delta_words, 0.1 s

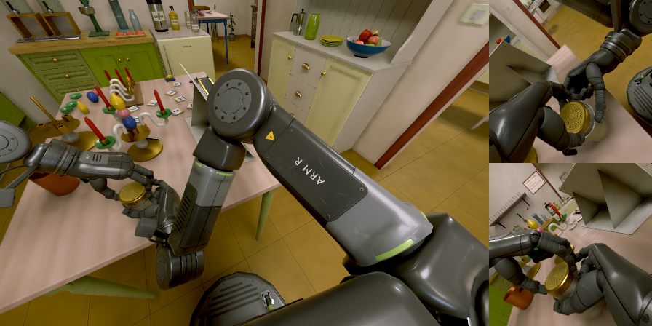R -266 389 223, -93 21 30, 31 1 95, 53, tips 15 0 125, 15 93 125, 6 43 74, -10 40 66, -21 39 60. L -281 370 226, 2 100 2, -92 3 -39, 57, tips 15 -9 124, 24 -81 125, 6 -82 125, -10 -43 56, -22 -42 51. Base. Camera 487, 2 75 67, 100 -2 0

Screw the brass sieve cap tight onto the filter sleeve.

R right 0 tipaway 0 open 1t500500500i500500500m500500500r500500500l500500500 L down 2 near 1 tipaway 0 close 14t503464493i498518497m500517496r500500500l500500500 B500500500
